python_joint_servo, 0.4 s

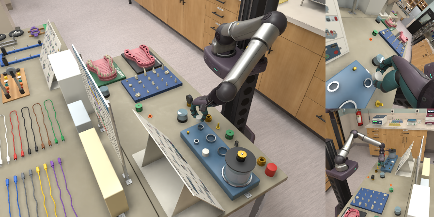R joints -93 60 -54 86 13 71 110, 378 339 94, -1 -1 -100, 37 -93 0, 22, tips 16 27 124, 23 65 125, 6 63 126, -10 43 56, -22 42 51. Torso joints 677. Base. Camera 792 1080 923, -23 -70 -67, -94 35 -5
arm.servo_j([-1.619, 1.048, -0.951, 1.504, 0.235, 1.237, 1.926])
arm.gripper.move(0.022)
arm.move_thumb(0.016, 0.027, 0.124)
arm.move_index(0.023, 0.065, 0.125)
arm.move_middle(0.006, 0.063, 0.126)
arm.move_ring(-0.010, 0.043, 0.056)
arm.move_little(-0.022, 0.042, 0.051)
torso.move(0.677)
base.move(0.000, 0.000, 0.000)

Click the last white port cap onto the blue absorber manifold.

arm.servo_j([-1.496, 1.147, -0.887, 1.180, 0.182, 1.245, 1.779])
arm.gripper.move(0.007)
arm.move_thumb(0.017, 0.043, 0.120)
arm.move_index(0.022, 0.055, 0.123)
arm.move_middle(0.006, 0.055, 0.122)
arm.move_little(-0.021, 0.042, 0.051)
